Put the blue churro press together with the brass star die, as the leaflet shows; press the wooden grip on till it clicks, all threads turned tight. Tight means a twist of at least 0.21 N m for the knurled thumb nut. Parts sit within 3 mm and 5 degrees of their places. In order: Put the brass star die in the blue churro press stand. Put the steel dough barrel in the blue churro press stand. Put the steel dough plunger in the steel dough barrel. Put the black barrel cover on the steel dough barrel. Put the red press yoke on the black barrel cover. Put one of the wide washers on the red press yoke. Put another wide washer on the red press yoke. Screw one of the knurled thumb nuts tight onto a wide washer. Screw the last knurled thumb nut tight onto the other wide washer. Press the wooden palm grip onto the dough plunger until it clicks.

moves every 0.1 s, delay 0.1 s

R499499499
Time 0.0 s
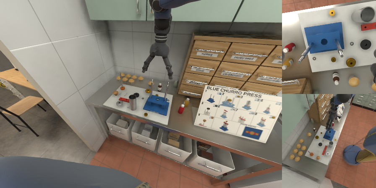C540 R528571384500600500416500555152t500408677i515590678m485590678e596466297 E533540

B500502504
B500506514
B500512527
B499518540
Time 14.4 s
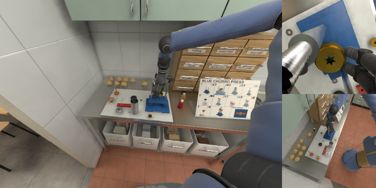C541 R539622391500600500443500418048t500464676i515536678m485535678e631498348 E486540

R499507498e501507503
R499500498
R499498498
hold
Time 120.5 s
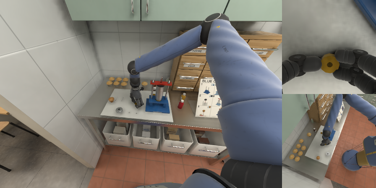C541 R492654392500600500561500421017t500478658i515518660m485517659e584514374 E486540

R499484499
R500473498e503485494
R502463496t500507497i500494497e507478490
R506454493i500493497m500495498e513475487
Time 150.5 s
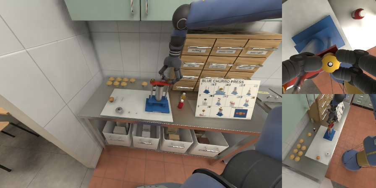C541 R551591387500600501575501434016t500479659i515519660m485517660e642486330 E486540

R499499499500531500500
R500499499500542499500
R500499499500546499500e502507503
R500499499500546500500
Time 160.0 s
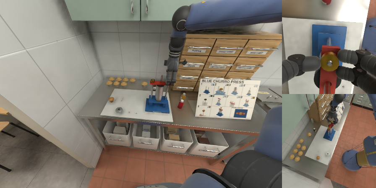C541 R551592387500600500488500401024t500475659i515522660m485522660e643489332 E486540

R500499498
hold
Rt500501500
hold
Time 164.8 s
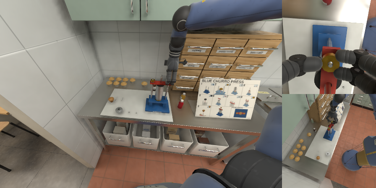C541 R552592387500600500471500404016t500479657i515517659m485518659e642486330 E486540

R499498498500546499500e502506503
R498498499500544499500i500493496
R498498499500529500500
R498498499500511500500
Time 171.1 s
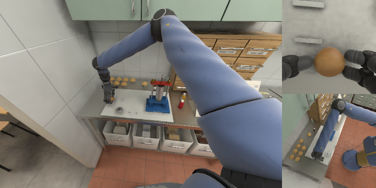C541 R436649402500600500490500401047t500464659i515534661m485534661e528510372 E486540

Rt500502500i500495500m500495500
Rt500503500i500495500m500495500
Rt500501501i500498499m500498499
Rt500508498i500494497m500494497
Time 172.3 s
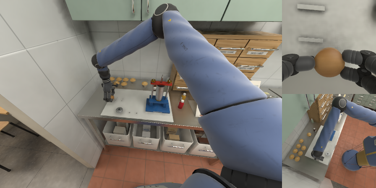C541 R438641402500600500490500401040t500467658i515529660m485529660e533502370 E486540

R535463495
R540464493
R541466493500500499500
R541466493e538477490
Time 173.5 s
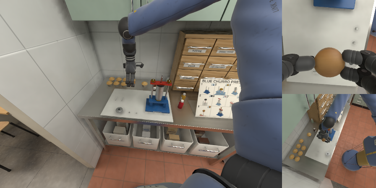C541 R491596395500600503490502401040t500467658i515529660m485529660e589472351 E486540

R542466493500501499500e537487477
R542467493e536489477
R543467493e535490476
R543469493e534492475
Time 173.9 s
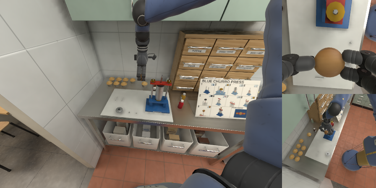C541 R507584393500600503489503401040t500467658i515529660m485529660e603467342 E486540

R544470493e533493474
R544472492
R542475492
R534484494500501498500
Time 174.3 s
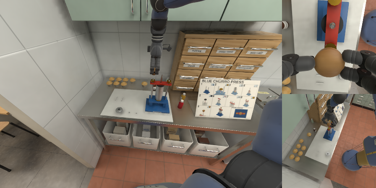C541 R529570390500600503489503401040t500467658i515529660m485529660e623464327 E486540

R524494496
R511505498
R502512499500500499500e502505503
R499509499
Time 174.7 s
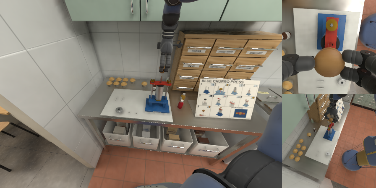C541 R538569389501600503488503401040t500467658i515529660m485529660e627466326 E486540

R499501498
hold
hold
hold
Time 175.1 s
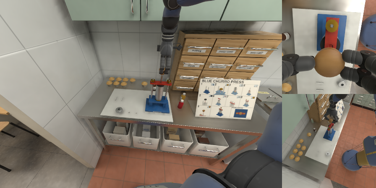C541 R538571388501600503488503401040t500467658i515529660m485529660e627466325 E486540

hold
hold
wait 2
R498499498
hold
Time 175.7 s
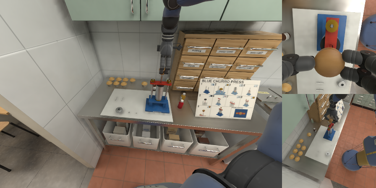C541 R538571388501600503488503401040t500467658i515529660m485529660e627466325 E486540

hold
R499498499
hold
R499499499
R499502498
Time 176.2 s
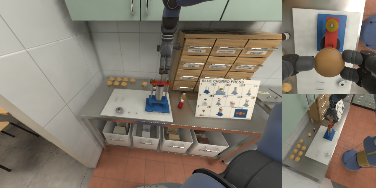C541 R538571389501600503488503401040t500467658i515529660m485529660e627466326 E486540

R500504498
R500504499
R499502499
hold
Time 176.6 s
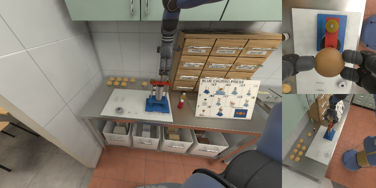C541 R538573389501600503488503401040t500467658i515529660m485529660e627467326 E486540

hold
R499501498
R499504498
R499505499
R499504499
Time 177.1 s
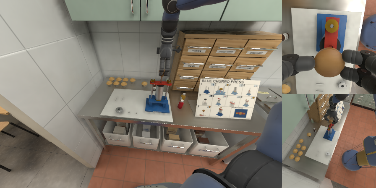C541 R538575389501600503488503401040t500467658i515529660m485529660e628468327 E486540

hold
hold
R499504498
R499507498
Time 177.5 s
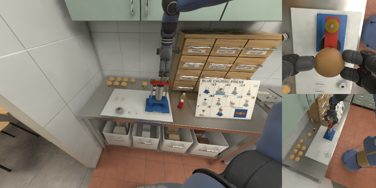C541 R538576389501600503488503401039t500467658i515529659m485529659e628468328 E486540

R500509499
R500511499
hold
hold
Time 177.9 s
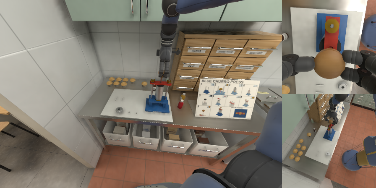C540 R538577389501600503488504401039t500467656i515528659m485529658e628469329 E486540

hold
R500504499
R500500498t500512497i500490497m500489497
R499499498t500504499i500496499m500496499
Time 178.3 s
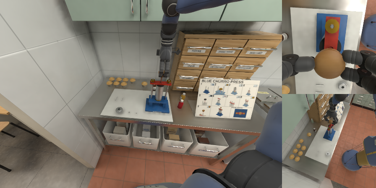C540 R538576389501600503488503401039t500467656i515528659m485529659e628469329 E486540

Rt500499500i500500499m500500499e500499499
Rt500498500i500501500m500501500
Rt500497503i500503500m500502500
Rt500497504i500504501m500503502
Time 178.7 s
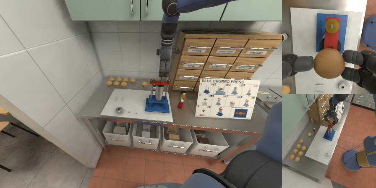C541 R538576389501600503488503401044t500464657i515530659m485531659e628468328 E486540

Rt500493510i500509509m500508509
Rt500495507
Rt500499503
Rt500500501
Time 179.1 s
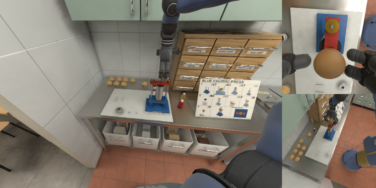C541 R538577389501600503488503401058t500459666i515539668m485539667e628468328 E486540

hold
Rt500500501
R499497499t500501499
R499489499t500500499
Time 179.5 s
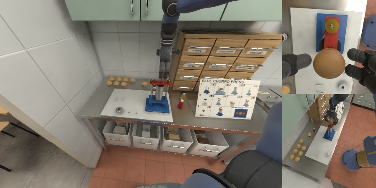C541 R538576389501600503488503401057t500460666i515540668m485539668e628468327 E486540

R499479497t500499500
R501471491
R503468483t500497504i500504506m500505506e506489483
R505473471t500489510i500513510m500513510e512491479
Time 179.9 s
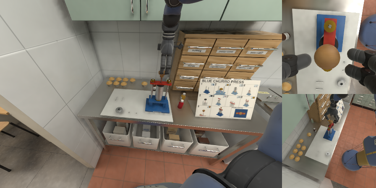C541 R539565385501600504488504401059t500458667i515540669m485540669e629464322 E486540

R507481462t500485510i500514509m500514509e518497479
R507487468i500511505m500511505e516500484
R505491478
R501496489
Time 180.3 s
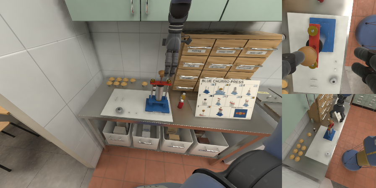C540 R542560374501600504488504401088t500444677i515554678m485554678e634463315 E486540

hold
hold
hold
hold
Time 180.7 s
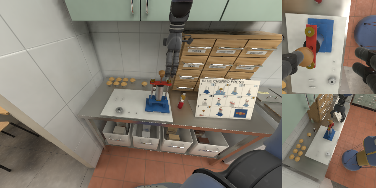C541 R542559372501600503488504401090t500443677i515555678m485555678e636463314 E486540

hold
hold
R499498498
hold
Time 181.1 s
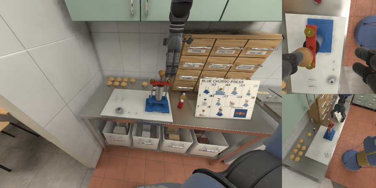C541 R542559372501600503488503401090t500443677i515555678m485555678e635463314 E486540

hold
R499499498
hold
hold
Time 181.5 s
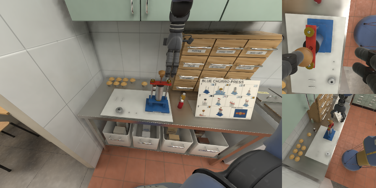C541 R542559372501600503488503401090t500443677i515555678m485555678e636463314 E486540

hold
hold
hold
hold
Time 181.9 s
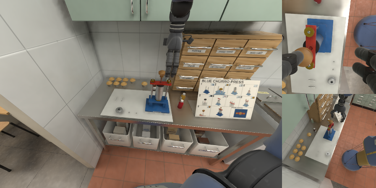C541 R542559372501600503488503401090t500443677i515555678m485555678e636463314 E486540

done
